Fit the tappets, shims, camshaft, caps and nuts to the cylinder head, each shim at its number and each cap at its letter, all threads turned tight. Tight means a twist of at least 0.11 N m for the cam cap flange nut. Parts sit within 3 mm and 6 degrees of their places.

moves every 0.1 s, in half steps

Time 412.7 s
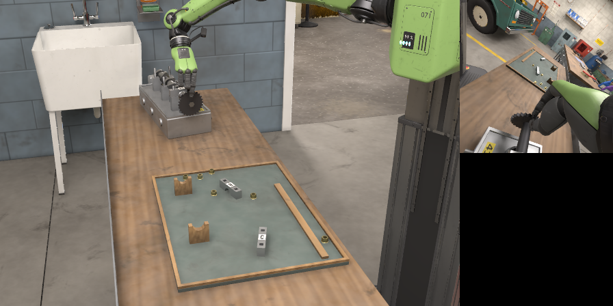C526 R466636645499600500522501402001t515534624i517556625m507544566r490541558e518556653

Rt500493500i499508500m500500502r500499503
Rt500496500r500499505
Ri498505500m500498505r500499506
Rr500500505
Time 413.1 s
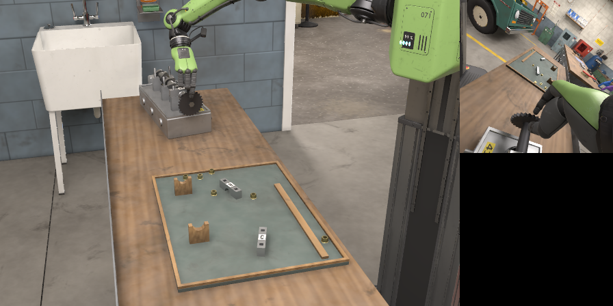C526 R466636645499600500522501402009t515530624i516563625m507544568r490540563e518556653

Ri499501500m500499504
hold
Rm499500502
Rm499501502
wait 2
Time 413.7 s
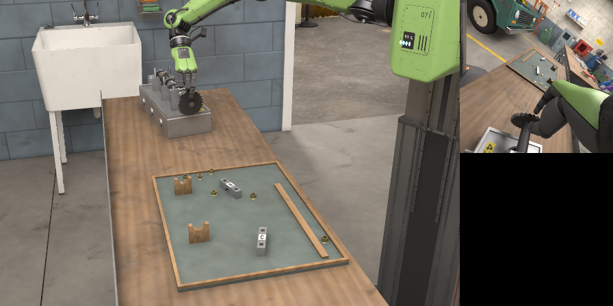C526 R466636645499600500522501402009t515530624i515564625m506543573r490540566e518556653

R501490498m500501501e502488501
R501474498e500472500
R501462498e500460500
R503460500e500460500
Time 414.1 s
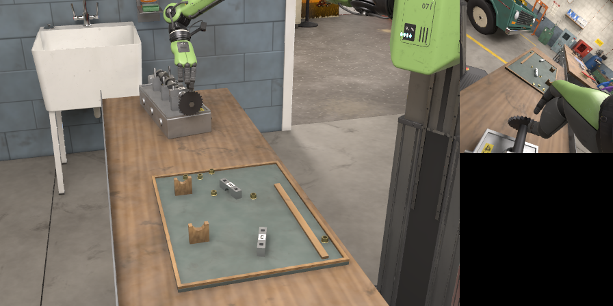C526 R466630645499600501522501402010t515530624i515564625m506544574r490540566e518551653

R503472500e502472501
R500488500
hold
hold
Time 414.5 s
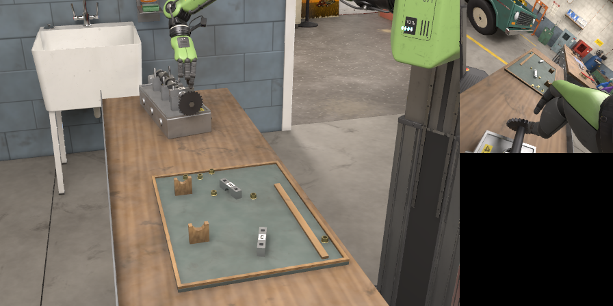C526 R466628645499600501522501402010t515530624i515564625m506544574r490540566e519547653

hold
hold
B500500502
B498500508
B494500520
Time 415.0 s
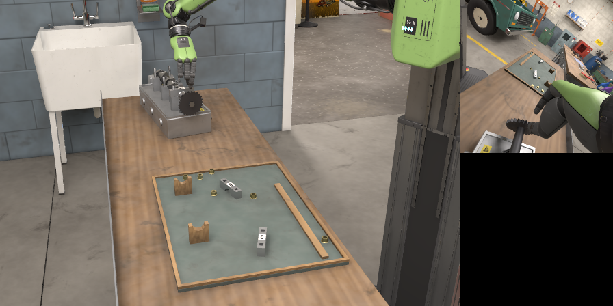C526 R465628644499600501523501403010t515530624i515564625m506544574r490540566e518547653

R501500498 B490500533
R503498497 B487499545
B484499555
B482499563
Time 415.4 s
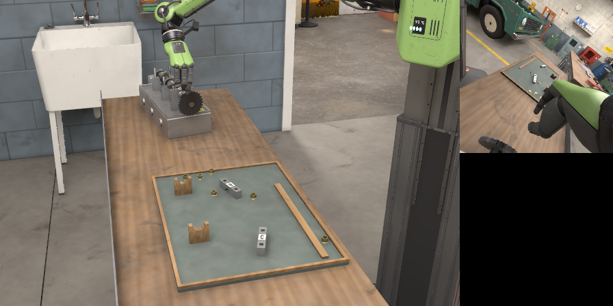C526 R463628627499600500534501406010t515530624i515564625m506544574r490540566e515547642

R500500497 B480499569
B478498575
B477498579
R501498498 B477498579
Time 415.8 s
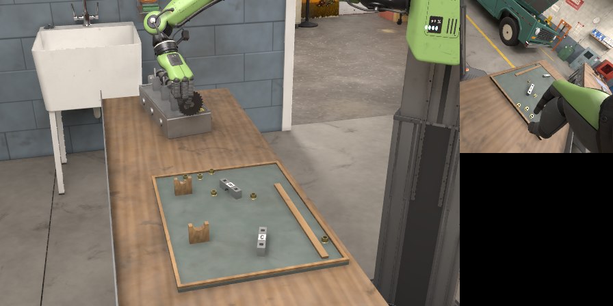C526 R465628596499600500554501416010t515530624i515564625m506544574r490540566e511547621

B478498577
B478498574
B480499569
B482499561
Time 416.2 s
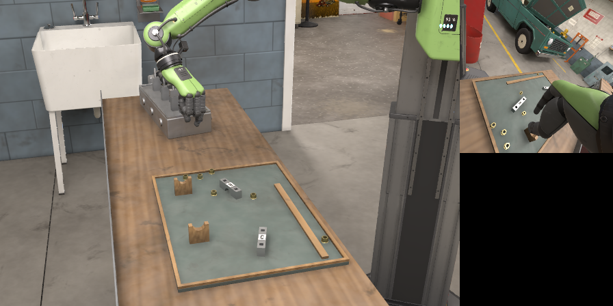C526 R473628566499600500571501430010t515530624i515564625m506544574r490540566e513547601

R500500503 B485499554
B488499544
R499500502 B491499532
B494499520
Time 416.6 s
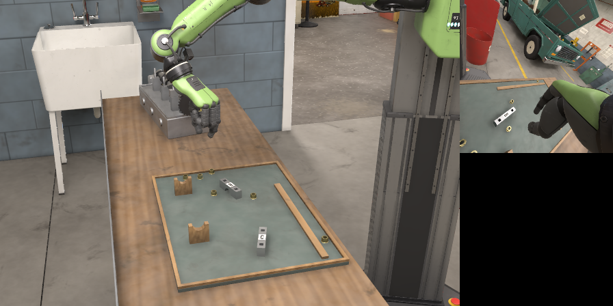C526 R481628549499600500580501440010t515530624i515564625m506544574r490540566e516547589

hold
R499500504
hold
R500500500
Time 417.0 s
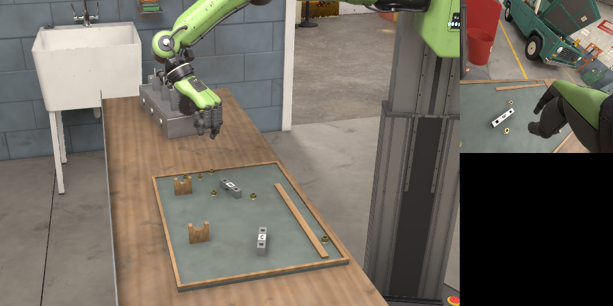C526 R482628548499600500581501441010t515530624i515564625m506544574r490540566e516547588

hold
hold
R512526508501512496500t500494500i500505500 B500500500
R523554517501524493500t500486500i500514500
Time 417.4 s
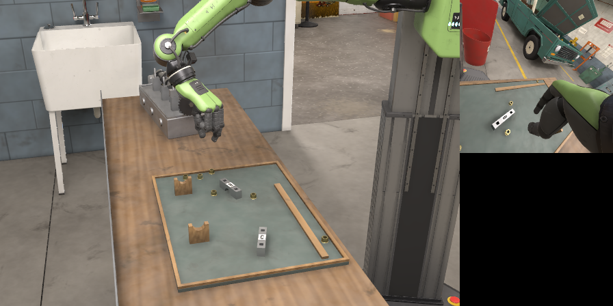C526 R484632549501600500577500437013t515527624i515566625m506544574r490540566e516548589

R529566522502528491500t500478500i500522500
R533562520502528491500t500474500i500526500
R537560516502528491500t500475500i500521500
R539556513502528491500i500513500
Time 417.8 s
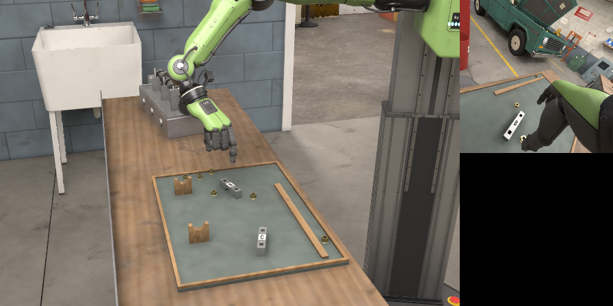C526 R491645553508600501562496422058t515497625i515595626m506544574r490540566e515552598

R535544509501522493500i500508500
R526530507500516494500
R514514502t500499500
R504504501
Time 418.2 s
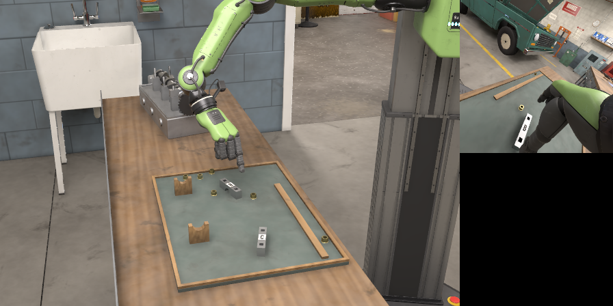C526 R495650554511599500554494416064t515492624i515599626m506544574r490540566e515555603

hold
hold
R500500500
R500510500e500510500
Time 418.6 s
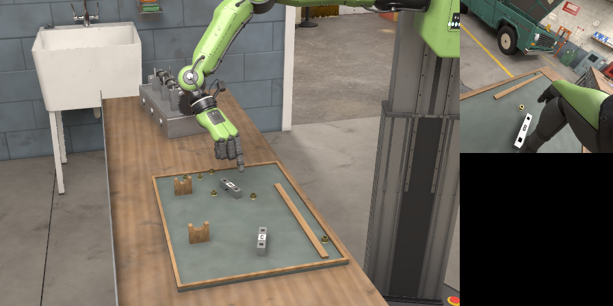C526 R495651554511599500554494416065t515492624i515599626m506544574r490540566e515555603

R503526500e500526500
R500540500e500538500
R498544499e500544500
R498536499e500538500
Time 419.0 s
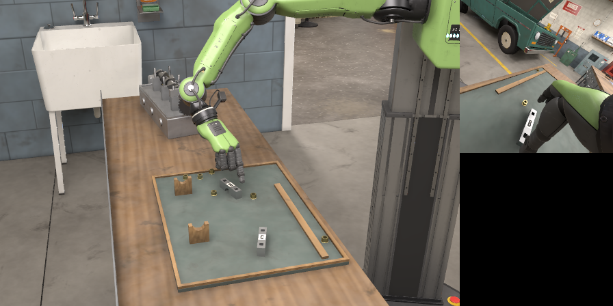C526 R496658554511599501554494416065t515492624i515599626m506544574r490540566e515562603

R500518500e500524500
R500504500
hold
hold
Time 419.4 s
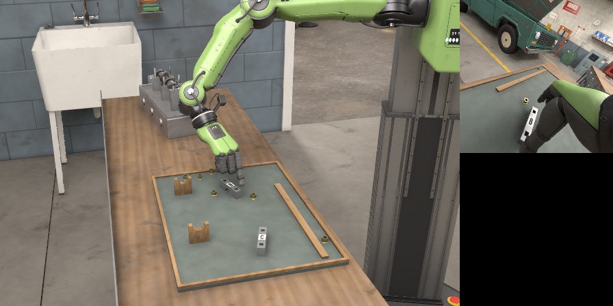C526 R495660554511599500554494416065t515492624i515599626m506544574r490540566e515565603

hold
R501504498
R504510498500502503500
R504516498502502507500
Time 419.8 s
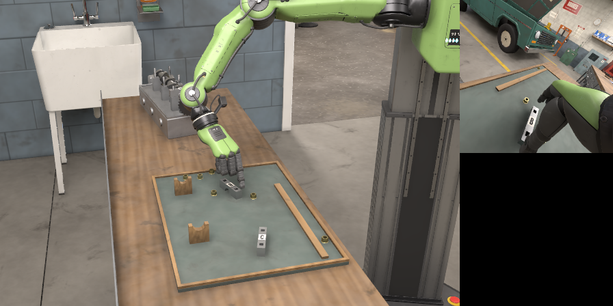C526 R496662553510600501554495416065t515492624i515599626m506544574r490540566e515565603

R503520500501502508500
R503520500499500510500
R501520498499500510500
R501518498499500507500
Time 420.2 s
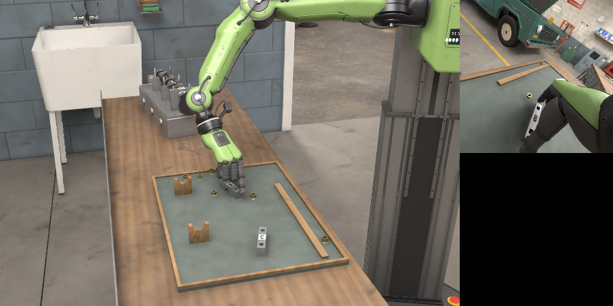C526 R496666553503600501554499416065t515492624i515599626m506544574r490540566e515565603

R501514498499502507500
R501508498
hold
hold
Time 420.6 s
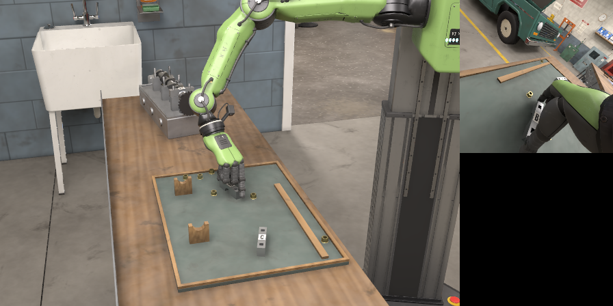C526 R496667553500600500553500415065t515492624i515599626m506544574r490540566e515565604

Rt500504500i500499500
Rt500512500i500491500
hold
Rt500509500
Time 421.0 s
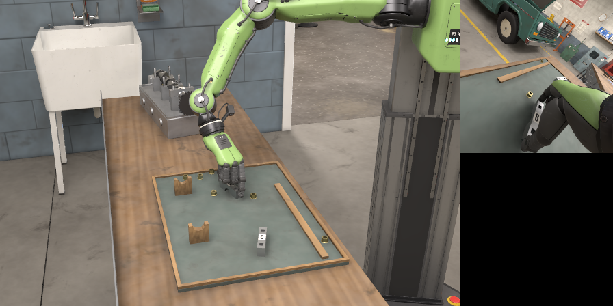C526 R496667553500600500553500415053t515501624i515593626m506544574r490540566e515565604

Rt500501501i500503500
Rt500506501i500497502m500500498r500500499
Rt500511501i500489502m500500497r500500497
Ri500486502m500500497
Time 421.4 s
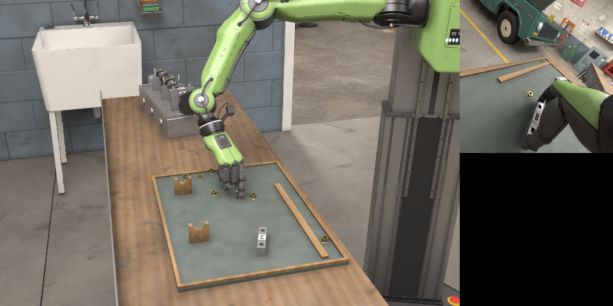C526 R496667553500600500553500415052t515502625i515593627m506544572r490540564e515565604

R500500500t501511500i501487501m500500497r500500497
Rt501512500m500500497r500500497
Rm500500497
Rm500500497r500500497
